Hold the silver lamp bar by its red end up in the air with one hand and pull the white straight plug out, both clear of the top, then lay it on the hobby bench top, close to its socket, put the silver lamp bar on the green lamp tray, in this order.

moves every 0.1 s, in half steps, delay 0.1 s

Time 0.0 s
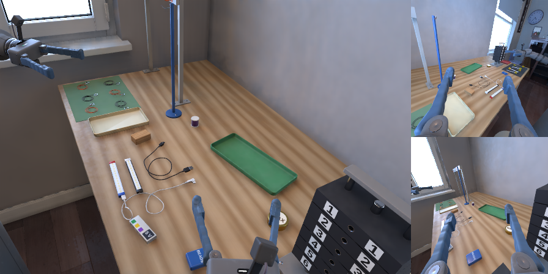C537 R514601339503507600600498497124e445610227 L398593462595507469468504405124e295620417

hold
R491504505498498500500 L505508495502504502500
R478508515496496499460 L513520484505508507460
R453518531492490499460 L527540466510516512460
R424526549486484498460 L542560448515526519460
R399536566482480497460 L557580432520534525460
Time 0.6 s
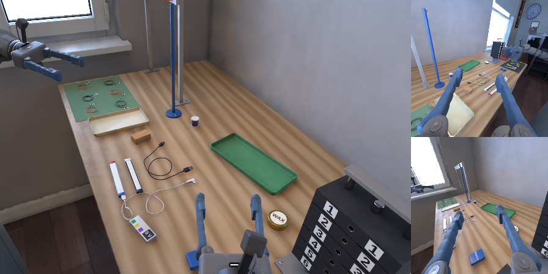C537 R509603342500510600600498500077e445610227 L401597458592512463462506408077e294619419

R381542577478476497465 L565594419524540530461
R372546582476474496500 L568602411525544532500
R370548583476472496500 L570606410527546534500
R368548583476472496500e550500530 L570608412527546534500
R368548583476472496500e554514547 L570608414529546535500e582468636
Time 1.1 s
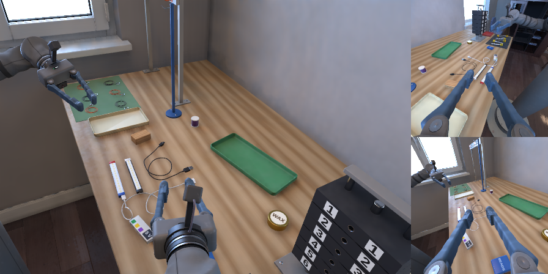C537 R484612360482526595598497519034e450606227 L416618440571539442434509426030e296612437

R373546580476474496500e553526563 L568604415527544534500
R377542576476474496500e551536575 L563598421527540532500
R393538567478478497500 L553586431524536528500
R411530555482482497500 L545570446521528523500
R437522539488486498500 L532550462514520516500
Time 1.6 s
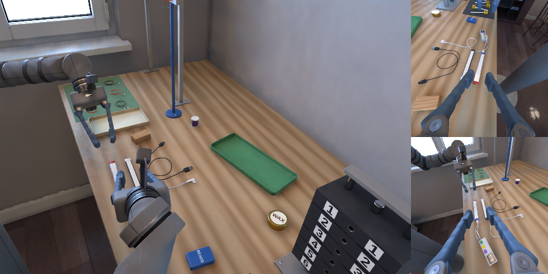C537 R457622376467541585593499537034e461612240 L430639422539564434412503452030e319607463

R464512523492492499500 L519528479509512509500
R484506510 L509512491
hold
hold
hold
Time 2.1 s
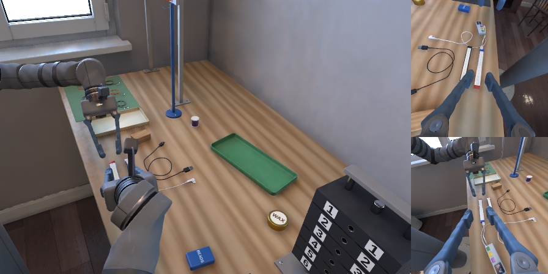C537 R451624380463546581591500541034e464615247 L433645419530569434409500458030e331609468

L500512500
L500526500
L498544502
L498552502500502500500e496518483
L500546502
L500534500
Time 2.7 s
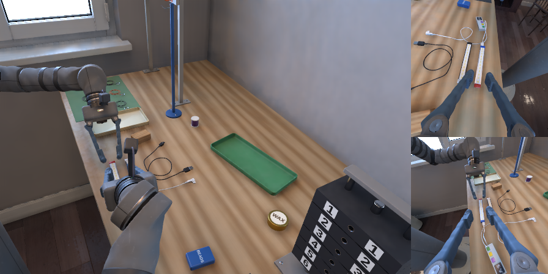C537 R451624380463546581591500541034e464615247 L433651419530569434409500459030e330611466

L500520500
hold
hold
L500504500502500500490
L500504500502500500490
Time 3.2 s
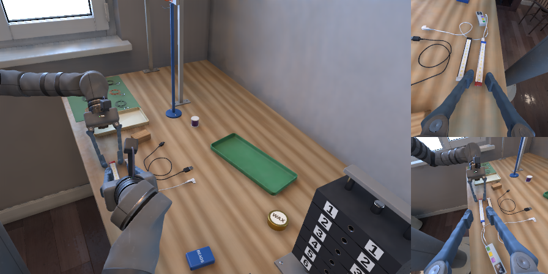C537 R451624380463546581591500541034e464615247 L433655419529569434409500459030e330612465

L500504500502500500490
hold
L500504500500500500478
hold
hold
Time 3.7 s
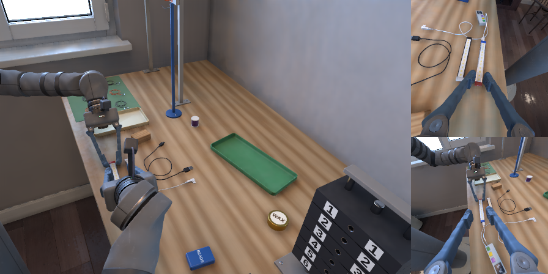C537 R451624380463546581591500541034e464615247 L433655419529570434409500459020e330612465

hold
hold
L500502500
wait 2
L500492500
L500478500
L500452500
L500430500
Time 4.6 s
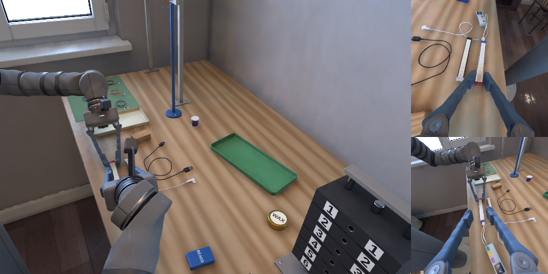C537 R451624380463546581591500541034e464615247 L433654419529570434409500459017e330612465

L502414500
L500412500e509478520
L500432500
L500458500
L500482500
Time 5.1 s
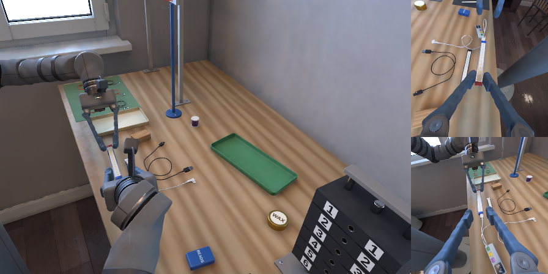C537 R451624380463546581591500541034e464615247 L433638419530570435409500459017e332607470

hold
hold
hold
R497510508
R493522517
